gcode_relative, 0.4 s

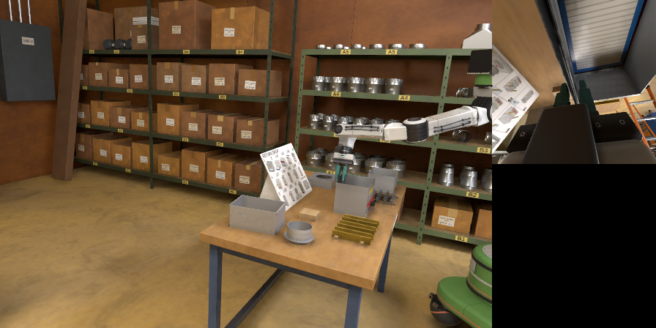R 873 -271 157, 24 24 -94, -70 71 1, 22. Base. Camera 1842 1213 604, -30 -93 -22, -95 30 4

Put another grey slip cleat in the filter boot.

G91 G1 X-21.2 Y-11.0 Z31.5
